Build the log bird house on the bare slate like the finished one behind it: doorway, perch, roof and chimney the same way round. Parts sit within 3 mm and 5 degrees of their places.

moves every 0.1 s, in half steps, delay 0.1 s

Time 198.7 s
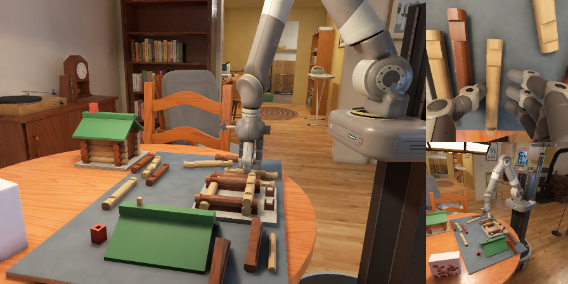C515 R530592496500600501523499597030t500472676i530525678m500525678r470525678e560432472

R500508500i500497501m500497501r500495500
R499506496i500496500m500496500
R498502494t500499500i500496500m500495500r500495500
R499500496i500495500m500494500r500494500
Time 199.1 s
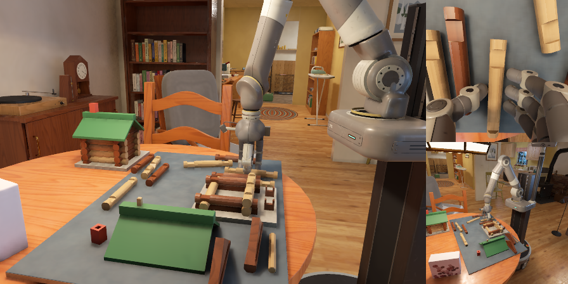C515 R530594496500600501523499597027t500473675i530523678m500523678r470522678e559433473

Ri500495500m500495500
Ri500501500m500500499r500499500
Rt500504499i500499499m500499499r500498499
Rt500509498i500497499m500497499r500496499
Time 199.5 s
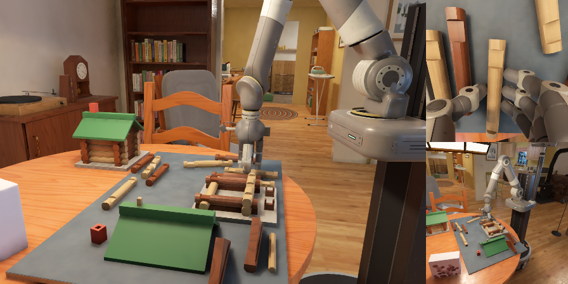C515 R529594496500600501523499597024t500472675i530519678m500518678r470518678e559433472

Rt500514496i500493498m500494498r500494497
R500498500r500494497
R500488500t500512496i500494498m500494498r500493497
R501474499
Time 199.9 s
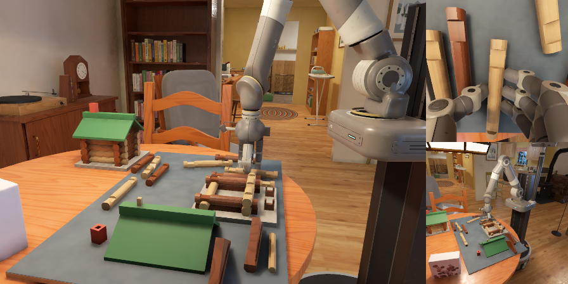C515 R529593496500600501523499597019t500476675i530518678m500517677r470517677e559433472

R500452497i500494498r500494498
R493436493
R486442478500492500500
R475458463499482499500
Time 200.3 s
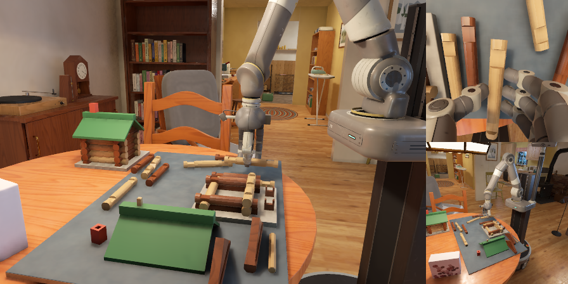C515 R528582494499600501522499598019t500476675i530518678m500517677r470517677e568428468

R465476448500466497500
R456490435500448500500
R455496431500436500500
R459498432500432500500
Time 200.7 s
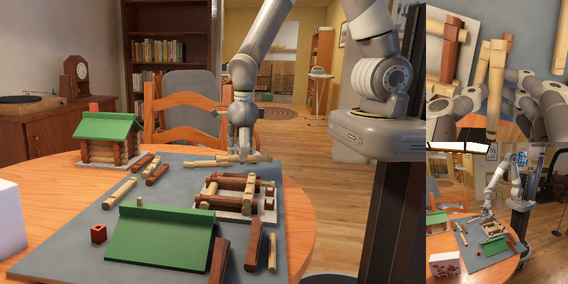C515 R520577482500600501490499599019t500476675i530518678m500517677r470517677e572426462

R460498437497430500500
R460498439497428500500
R461500441500428500500
R461500438500428500500
